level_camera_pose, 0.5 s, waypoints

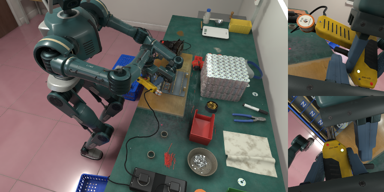R 31 770 841, 4 100 3, 71 -1 -71, 46. L 68 770 799, -69 25 -68, -71 0 71, 0. Base. Camera 868, 1 73 68, 100 -1 0
R508693460504600503571499429046 L517693450431525432429500571000 B500500500

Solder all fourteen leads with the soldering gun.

R508693460504600502571498429037 L517693449431525432429500571004
